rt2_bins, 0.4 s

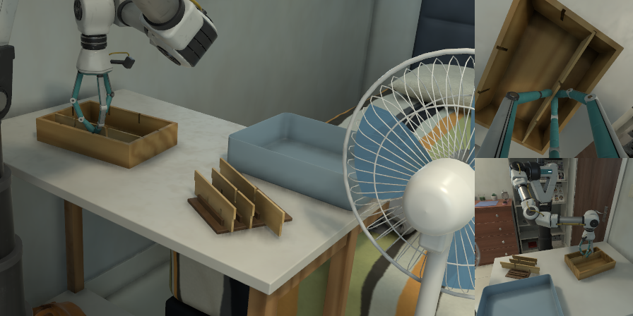R 501 106 52, 2 0 -100, -100 6 -2, 4, tips 0 -11 199, 5 5 199, -6 5 199. Camera -721 -772 606, 86 35 -38, 40 -91 7

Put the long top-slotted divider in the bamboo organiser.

0 128 128 128 128 128 128 232 128 123 128 134 130 128 123 130 128
